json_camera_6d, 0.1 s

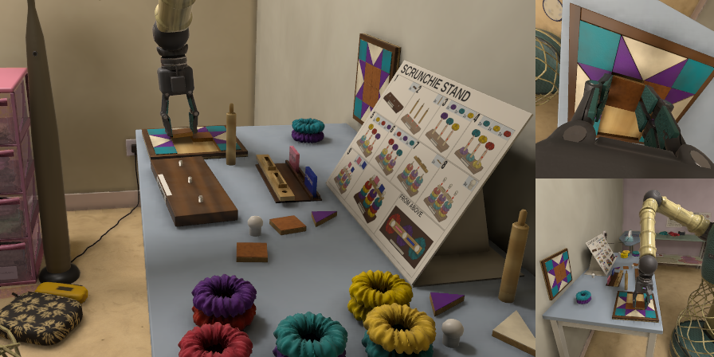R -219 -132 1525, 6 95 31, 96 -14 24, 49. Base. Camera 474, 3 -93 -36
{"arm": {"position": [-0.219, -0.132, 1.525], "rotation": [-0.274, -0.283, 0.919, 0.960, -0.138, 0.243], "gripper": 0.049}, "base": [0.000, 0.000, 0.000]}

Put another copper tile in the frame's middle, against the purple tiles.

{"arm": {"position": [-0.221, -0.131, 1.526], "rotation": [-0.274, -0.284, 0.919, 0.960, -0.139, 0.243], "gripper": 0.046}, "base": [0.000, 0.000, 0.000]}
